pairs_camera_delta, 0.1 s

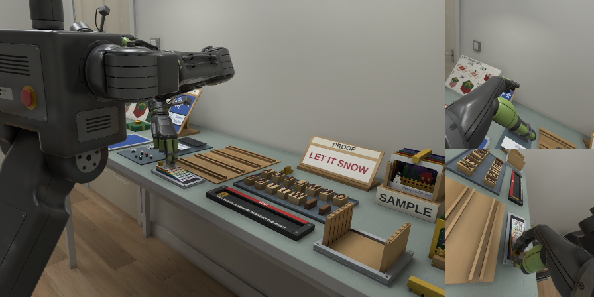R -173 31 1121, -4 96 29, 39 28 -87, 18, tips 15 31 124, 24 64 125, 7 63 126, -10 42 57, -22 41 52. L -264 -329 1221, 84 49 24, -7 53 -84, 96, tips 15 12 123, 21 -106 124, 4 -106 125, -13 -107 122, -28 -104 102. Base. Camera 1229, 4 -95 -30

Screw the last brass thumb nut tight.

R: position x=+0 y=-1 z=-1 rotation rx=+0.8 ry=-23.9 rz=-7.4 grip=+2 thumb thumb_x=+0 thumb_y=-2 thumb_z=+0 index index_x=-1 index_y=+0 index_z=+0 middle middle_x=+0 middle_y=+1 middle_z=+0 ring ring_x=+0 ring_y=-2 ring_z=+6 little little_x=+0 little_y=-1 little_z=+4 | L: position x=+0 y=+0 z=+0 rotation rx=+0.0 ry=+0.0 rz=+0.1 | base forward=+0 left=+0 turn_left=+0.0
